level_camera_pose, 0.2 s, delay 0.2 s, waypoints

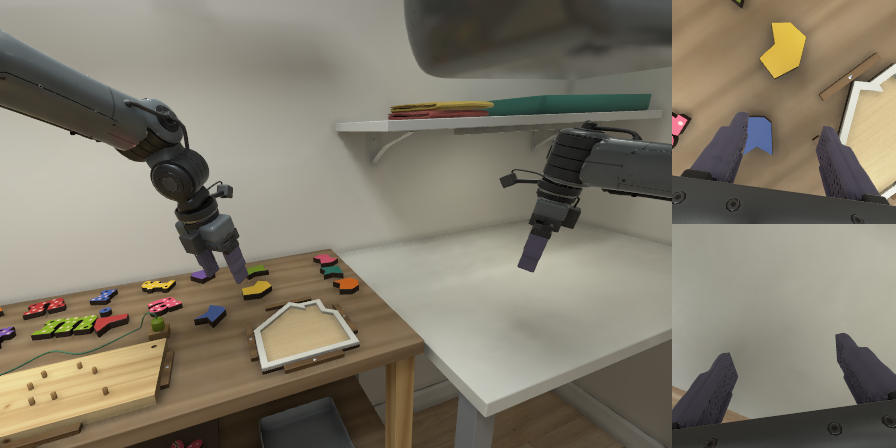R 383 266 607, -17 98 11, 57 0 82, 94. L -227 265 578, 13 96 26, 90 0 -44, 66. Base. Camera 365, -1 29 96, 100 4 0
R596567402483598511557500582094 L443566394513596526590500456066 B500500500

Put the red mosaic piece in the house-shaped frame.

R596566402 L435567394504597525599500484066 B500501500
